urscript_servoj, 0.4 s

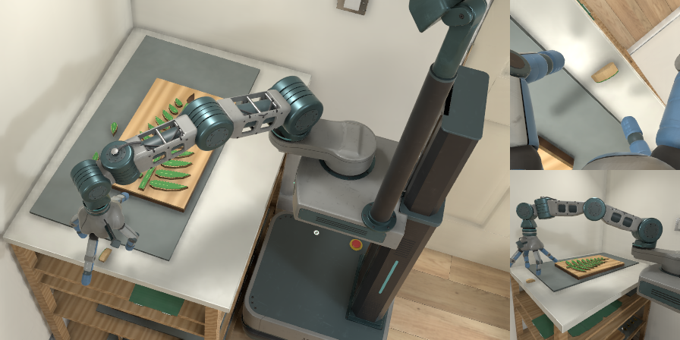R joints -7 -42 66 36 0 79 47, 573 427 73, -2 -2 -100, 100 4 -2, 101, tips 0 -57 158, 124 0 138, 0 63 158, -124 0 138. Torso joints 594. Base. Camera 91 1109 1491, 11 -58 -81, -95 -29 8
servoj([-0.1242, -0.7384, 1.1510, 0.6344, 0.0014, 1.3817, 0.8222])
rq_move(94)
set_thumb([0.000, -0.057, 0.158])
set_index([0.124, 0.000, 0.138])
set_middle([0.000, 0.063, 0.158])
set_ring([-0.124, 0.000, 0.138])
set_torso([0.594])
set_base([0.000, 0.000, 0.0000])

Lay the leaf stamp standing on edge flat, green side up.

servoj([-0.1841, -0.6695, 1.1753, 0.6001, 0.0116, 1.3648, 0.9807])
rq_move(151)
set_thumb([0.000, -0.037, 0.158])
set_index([0.123, 0.000, 0.139])
set_middle([0.000, 0.045, 0.158])
set_ring([-0.123, 0.000, 0.139])
set_base([0.000, 0.000, 0.0001])
